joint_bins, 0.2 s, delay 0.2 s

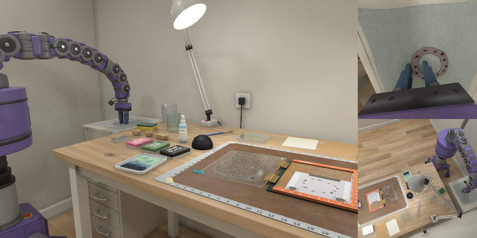R joints 15 30 -9 7 1 21 -9, 707 -23 -9, 0 1 -100, -21 98 1, 30. Torso joints 105. Base. Camera -245 -1338 311, 73 65 -19, 66 -75 -2

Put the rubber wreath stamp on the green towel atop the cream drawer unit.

128 126 128 129 130 128 128 83 128 128 128 128
